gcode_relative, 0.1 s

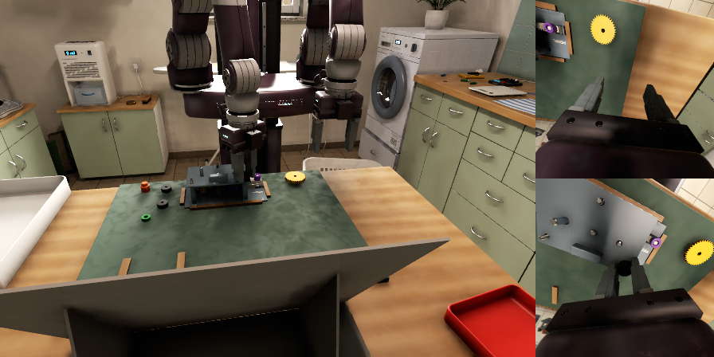R 371 -74 86, 0 0 -100, -56 83 0, 25. L 381 133 147, 0 -2 -100, 1 100 -2, 70. Base. Camera 1026 -135 444, -86 15 -49, 17 99 1

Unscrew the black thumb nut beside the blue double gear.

T1 G91 G1 X0.0 Y0.0 Z0.0 A0.0 B0.0 C12.0 S18.9
